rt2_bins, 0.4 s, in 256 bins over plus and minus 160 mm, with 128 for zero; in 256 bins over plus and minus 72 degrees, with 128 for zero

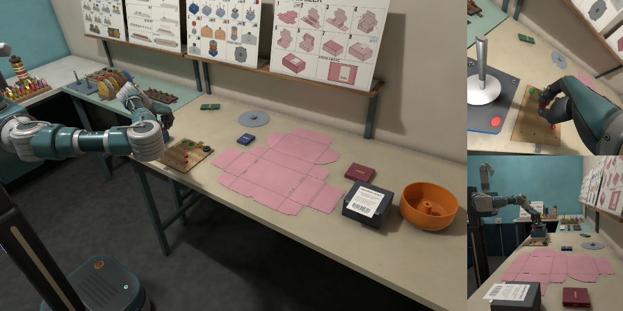R 524 -179 129, 0 0 -100, 98 -22 0, 8, tips 15 35 124, 24 56 126, 6 60 125, -10 41 57, -22 41 52. Base. Camera -199 -1174 834, 60 53 -60, 60 -79 -9

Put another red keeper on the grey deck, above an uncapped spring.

0 153 175 135 127 128 137 255 128 128 128 128 128 128 128 128 128 128 129 127 128 128 128 128 128 128
